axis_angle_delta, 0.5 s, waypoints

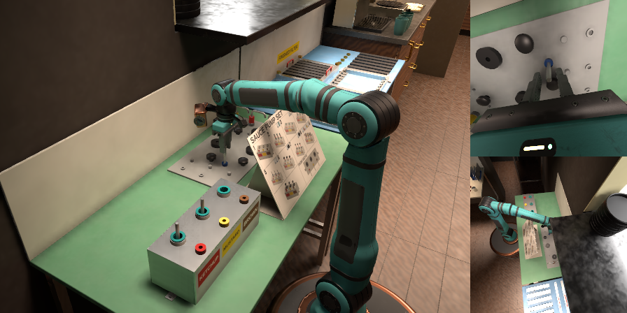R 623 -187 890, 0 0 -100, -2 100 0, 30. Base. Camera -27 892 1666, 41 -73 -54, -86 -51 3

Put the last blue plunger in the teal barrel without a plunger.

position: 0.0 0.0 0.2; rotation: 0.40 -0.29 0.87 0.2; gripper: 0.0
base: 0.0 0.0 0.0
